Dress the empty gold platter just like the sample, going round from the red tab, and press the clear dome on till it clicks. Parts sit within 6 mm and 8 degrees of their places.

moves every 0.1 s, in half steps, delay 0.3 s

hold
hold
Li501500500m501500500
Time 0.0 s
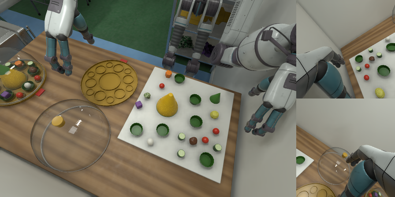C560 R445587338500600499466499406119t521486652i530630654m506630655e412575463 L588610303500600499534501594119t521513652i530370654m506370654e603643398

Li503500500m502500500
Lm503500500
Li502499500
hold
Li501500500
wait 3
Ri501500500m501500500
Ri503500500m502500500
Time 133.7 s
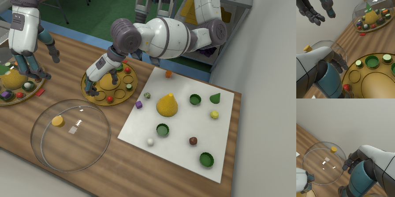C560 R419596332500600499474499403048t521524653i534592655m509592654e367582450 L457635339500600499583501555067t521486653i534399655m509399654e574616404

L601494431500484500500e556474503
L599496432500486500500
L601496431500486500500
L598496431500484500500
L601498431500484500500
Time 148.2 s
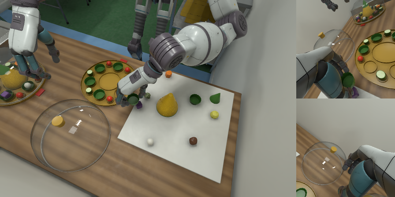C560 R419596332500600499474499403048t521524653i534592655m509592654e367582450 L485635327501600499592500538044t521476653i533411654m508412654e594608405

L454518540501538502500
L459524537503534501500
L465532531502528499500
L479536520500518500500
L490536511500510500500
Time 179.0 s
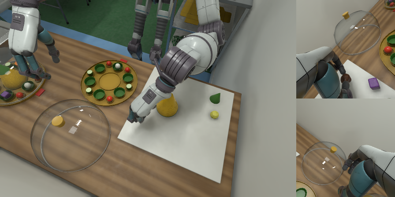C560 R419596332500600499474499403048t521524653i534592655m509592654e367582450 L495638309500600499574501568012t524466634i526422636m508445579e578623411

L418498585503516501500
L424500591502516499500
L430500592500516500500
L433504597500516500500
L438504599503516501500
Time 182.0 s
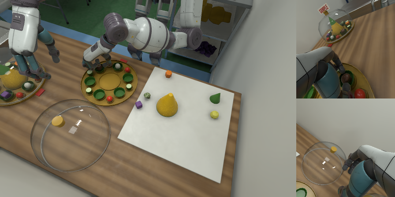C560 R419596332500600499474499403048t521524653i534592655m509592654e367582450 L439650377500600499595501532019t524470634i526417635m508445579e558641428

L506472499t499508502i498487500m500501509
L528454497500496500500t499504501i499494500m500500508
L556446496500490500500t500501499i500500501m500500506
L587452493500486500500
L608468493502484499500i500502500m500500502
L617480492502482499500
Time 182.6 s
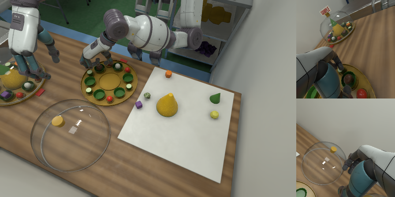C560 R419596332500600499474499403048t521524653i534592655m509592654e367582450 L441645377500600499595500532032t524477635i524404635m508446589e559640427

L619486491502482499500
L619492491502482499500
L619496491502482499500e593492544
L619500491500480500500
L619502491499480498500
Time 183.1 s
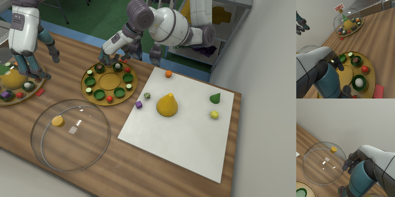C560 R419596332500600499474499403048t521524653i534592655m509592654e367582450 L466637375499600499589501545030t524477633i524407635m508446593e578638431

L620504493501482497500
L619506491502482499500
L619510491502482499500e582478562
L617516492501482497500
L608526493499482498500
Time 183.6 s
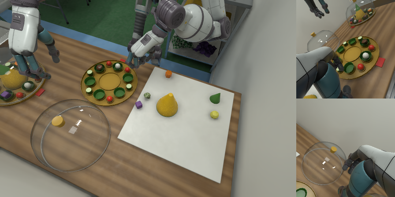C560 R419596333500600499474499403048t521524653i534592655m509592654e367582450 L496636372499600499580501559030t524477633i524407635m508446593e602635443

L592534493499484498500
L561542496
L533542496501496497500
L511528498
L502510499500498500500
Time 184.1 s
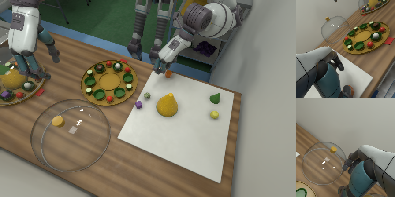C560 R419596333500600499474499403048t521524653i534592655m509592654e367582450 L524641370499600499570501571030t524477633i524407635m508446593e621629460

hold
hold
L500502500i500501500
L500508500t500496500i501504500
L500514500t500495500i501505500
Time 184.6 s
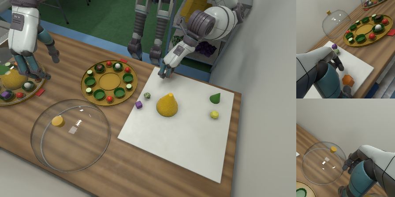C560 R419596332500600499474499403048t521524653i534592655m509592654e367582450 L528647370499600500569501573030t524477633i524407635m508446593e623629464

L503516501
L503514501t500497500i500505500
Lt500497500i500505500
L500504500t500497500i501505500
Lt500497500i501505500
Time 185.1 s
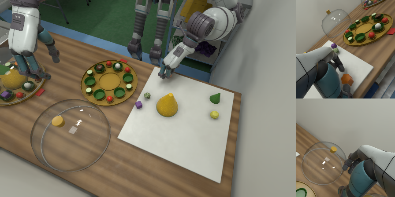C560 R419596332500600499474499403048t521524653i534592655m509592654e367582450 L528649370499600500569501573023t524473633i525411635m508446593e623629465

L500504500t500497500i501505500
Lt500497500i500505500
Lt500500499i500501499
Lt500498498i500503498m500500497
Lt501495498i501505497m500501496
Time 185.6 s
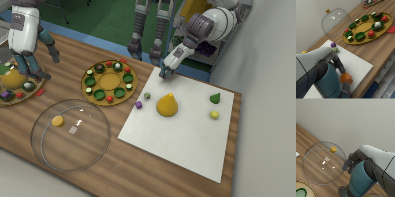C560 R419596332500600499474499403048t521524653i534592655m509592654e367582450 L528650370499600499569501573015t524468634i526419636m508446593e623630466

Lm500500496
L498492501t500495499i501507498m500500496
L497480499t500495499m500500496
L482466497500504500500i501507498m500500496e488500472
L455456492500510500500m500500496e472504447
L422454487500514500500e452510421
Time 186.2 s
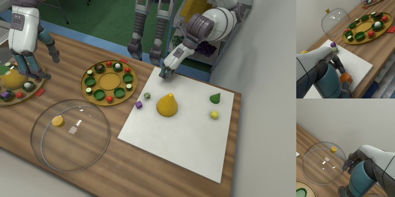C560 R419596332500600499474499403048t521524653i534592655m509592654e367582450 L528650370499600500569501573013t525466633i526420635m509446588e623630466

L399462484500518500500t500495498m500500496e436512410
L388474482500520500500e421516410
L385482481500522500500e416514416
L384488482500522500500m500498499e410514421
L384488482501522502500e407510428
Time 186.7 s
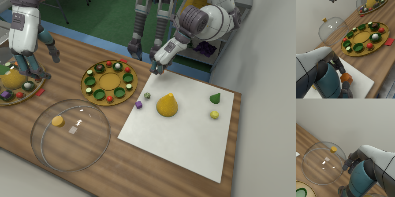C560 R419596333500600499474499403048t521524653i534592655m509592654e367582450 L515641368500600499575501566012t525466633i526421635m509446581e615631452

L383492485501522502500e407508435
L382494483499522503500e407504440
L384498482498522501500e405502443
L384500482498522501500
L384502482499522503500
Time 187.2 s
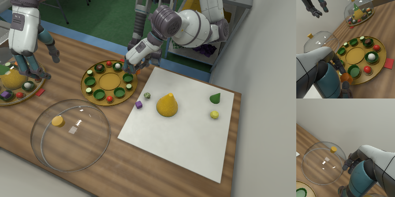C560 R419596332500600499474499403048t521524653i534592655m509592654e368582450 L486637364500600500586500551013t525466633i526421635m509444579e592634433

L384502482499522503500
L384506482501522502500
L384512482498522501500
L394522483498520501500
L410532487499516503500
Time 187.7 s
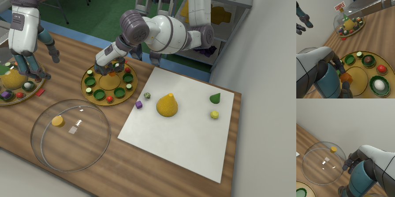C560 R419596332500600499474499403048t521524653i534592655m509592654e367582450 L456637359500600500594500533013t525466633i526421635m509444579e568633419

L437536489499510503500
L466538495499506503500
L489530497
hold
hold
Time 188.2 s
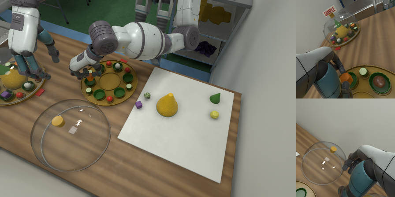C560 R419596332500600499474499403048t521524653i534592655m509592654e367582450 L432643356501600500598499518013t525466633i526421635m509444579e548629412

hold
hold
L502508499500506500500t500496498i501505498
L504514500500510500500t500499499i500502499
L503516498500510500500t500501500i500499500
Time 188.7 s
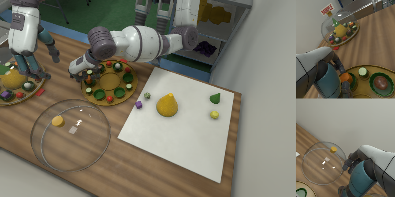C560 R419596332500600499474499403048t521524653i534592655m509592654e367582450 L430647356500600500599500517013t525466633i526421635m509444579e547630413

L502514499
Lt500501500
Lt500501500i500499500
Lt500504500i500497500
Lt500504500
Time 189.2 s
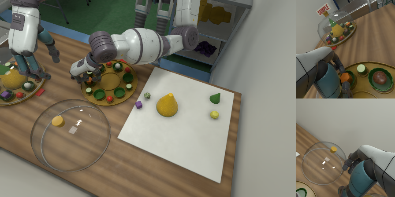C560 R419596332500600499474499403048t521524653i534592655m509592654e367582450 L431650355500600500599500511015t525467634i526419635m509444579e547630413

Li499497500
Lt500499500
hold
L500494500t500502500i499494500m500501505
L500484500t500506500i499489500m500500507
L510464496i499491500m500500507
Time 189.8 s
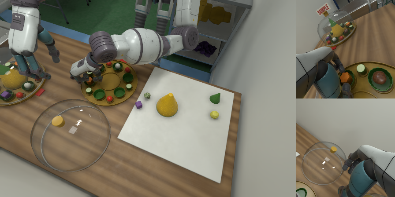C560 R419596332500600499474499403048t521524653i534592655m509592654e367582450 L431650355500600500599500511021t525471634i525416635m509444579e547630413

L530448491500498500500i500498500m500500507
L560444482500496500500m500501506
L587456477500496500500m500501505
L603472472502496499500
L609482471502494499500e574496506
